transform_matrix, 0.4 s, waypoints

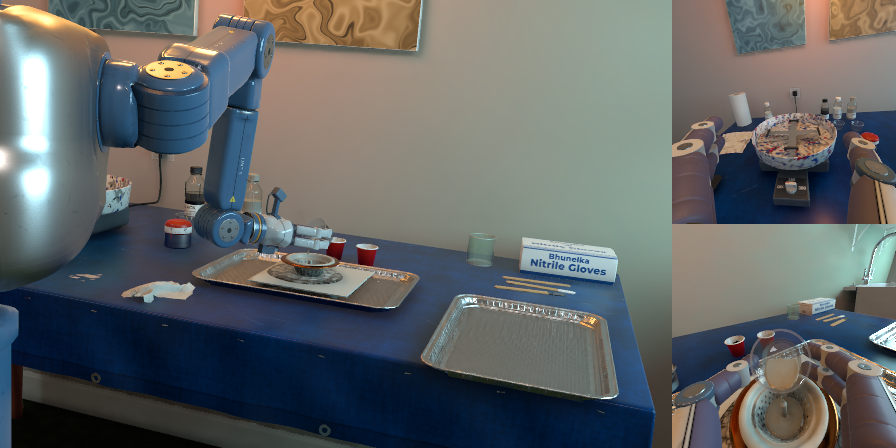R 554 -479 102, 55 -82 -15, -83 -56 0, 45, tips 0 -35 145, 12 28 147, -12 25 147. L 626 230 288, 95 -30 -7, -31 -94 -16, 126, tips 0 75 145, 12 -74 147, -12 -74 147. Camera -878 -318 414, 97 -14 -20, -12 -99 8
right matrix: 0.084 -0.830 0.551 0.554 -0.130 -0.558 -0.820 -0.479 0.988 -0.003 -0.155 0.102; gripper: 0.045; thumb: 0.000 -0.035 0.145; index: 0.012 0.028 0.147; middle: -0.012 0.025 0.147
left matrix: 0.015 -0.307 0.952 0.626 -0.172 -0.938 -0.300 0.230 0.985 -0.159 -0.067 0.288; gripper: 0.126; thumb: 0.000 0.075 0.145; index: 0.012 -0.074 0.147; middle: -0.012 -0.074 0.147

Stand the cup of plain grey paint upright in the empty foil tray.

right matrix: 0.237 -0.829 0.507 0.556 -0.353 -0.559 -0.750 -0.483 0.905 -0.001 -0.425 0.106; gripper: 0.030; thumb: 0.000 -0.031 0.145; index: 0.012 0.022 0.146; middle: -0.012 0.023 0.145
left matrix: 0.015 -0.307 0.952 0.625 -0.172 -0.938 -0.300 0.230 0.985 -0.159 -0.067 0.288
